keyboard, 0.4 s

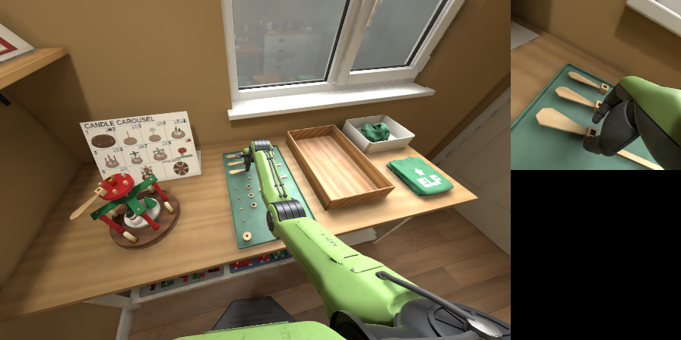R -44 606 585, -15 99 -3, -18 0 98, 13, tips 15 27 125, 15 67 126, 6 43 74, -10 40 66. Base. Camera 642, 0 73 68, 100 0 0

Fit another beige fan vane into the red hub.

> f8 x1 thumb -1 3 0 index 0 -3 0
